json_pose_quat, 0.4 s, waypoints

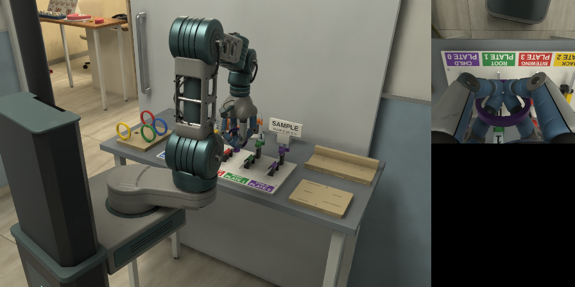R 416 -64 131, 0 1 -100, 57 82 1, 3, tips 0 -11 155, 12 0 155, 0 11 155, -12 0 155. Base. Camera -461 -725 682, 68 58 -45, 65 -76 1
{"arm": {"position": [0.416, -0.064, 0.131], "rotation": [0.002, -0.299, -0.954, -0.005], "gripper": 0.003, "thumb": [0.000, -0.011, 0.155], "index": [0.012, 0.000, 0.155], "middle": [0.000, 0.011, 0.155], "ring": [-0.012, 0.000, 0.155]}, "base": [0.000, 0.000, 0.000]}

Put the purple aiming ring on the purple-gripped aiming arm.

{"arm": {"position": [0.420, -0.145, 0.093], "rotation": [0.000, -0.300, -0.954, -0.002], "gripper": 0.000, "thumb": [0.000, 0.009, 0.141], "index": [-0.018, 0.000, 0.133], "middle": [0.000, -0.020, 0.131], "ring": [0.019, 0.000, 0.132]}}
